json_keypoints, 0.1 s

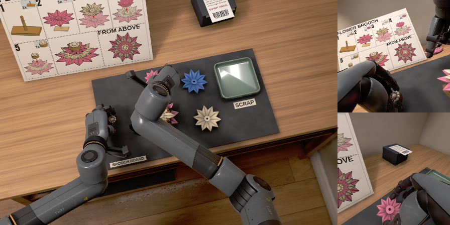R 661 -46 78, 33 31 -89, 58 -81 -6, 26, tips 16 17 123, 26 74 125, 6 44 67, -13 41 60. L 558 98 43, 35 -30 -89, -93 -23 -29, 19, tips 16 -28 124, 25 -64 125, 6 -63 124, -13 -41 61. Camera 128 -9 1280, 33 -5 -94, -12 -99 1
{"right": {"points": [620.9, -82.5, 184.6, 647.6, -27.0, 79.1, 674.3, -64.3, 76.2], "thumb": [16.1, 16.6, 123.2], "index": [26.0, 74.4, 125.0], "middle": [5.6, 43.9, 66.9], "ring": [-13.3, 41.2, 59.8]}, "left": {"points": [515.7, 134.2, 149.7, 540.2, 94.0, 37.6, 576.3, 102.9, 49.0], "thumb": [16.3, -28.4, 123.6], "index": [25.1, -64.2, 125.1], "middle": [5.6, -63.3, 124.0], "ring": [-13.3, -41.5, 60.5]}}

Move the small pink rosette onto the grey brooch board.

{"right": {"points": [631.4, -81.5, 160.3, 663.2, -31.7, 54.7, 681.3, -57.0, 52.8], "thumb": [17.4, 22.4, 122.9], "index": [25.1, 69.0, 124.2], "middle": [5.6, 43.9, 67.6], "ring": [-13.2, 40.8, 60.0]}, "left": {"points": [515.5, 134.1, 150.3, 547.1, 95.6, 40.5, 569.0, 101.0, 47.4], "thumb": [17.3, -31.4, 123.4], "index": [25.1, -61.6, 124.0], "middle": [5.6, -61.3, 122.9], "ring": [-13.3, -41.5, 60.2]}}
